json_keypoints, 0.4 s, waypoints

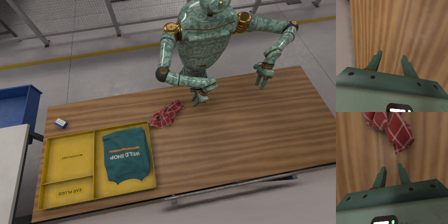R 475 -156 103, 3 -38 -93, -99 -14 2, 32. L 484 277 194, 49 -19 -85, -85 11 -52, 53. Base. Camera 991 -414 1137, -42 6 -91, 18 98 -3
{"right": {"points": [470.6, -111.1, 213.7, 500.3, -152.8, 102.0, 448.8, -160.1, 103.2]}, "left": {"points": [424.7, 299.1, 295.7, 452.7, 280.9, 174.7, 515.1, 272.9, 212.7]}, "base": [0.0, 0.0, 0.000]}

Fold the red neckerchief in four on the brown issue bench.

{"right": {"points": [466.7, -108.7, 202.5, 492.9, -159.1, 93.7, 440.9, -158.8, 93.4]}, "left": {"points": [409.6, 311.7, 299.2, 442.7, 284.6, 181.2, 504.6, 288.4, 220.6]}, "base": [-0.1, 0.1, 0.000]}
